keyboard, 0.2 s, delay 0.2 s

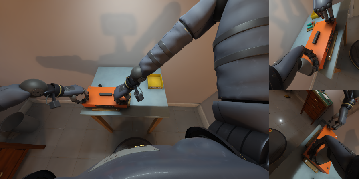R -65 480 248, 8 100 2, -98 8 -16, 18, tips 16 29 124, 24 62 125, 6 61 125, -10 43 56, -22 42 51. L -308 479 255, -5 100 -6, -68 -8 -73, 17, tips 15 -30 124, 24 -62 125, 6 -62 125, -10 -42 56, -22 -42 51. Base. Head -14 55. Camera 565, 0 82 57, 100 0 0

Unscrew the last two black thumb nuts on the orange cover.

R> d1 q15 x15 thumb 0 4 -2 index -1 -1 -1 middle 0 -1 -1 L> a1 q15 x15
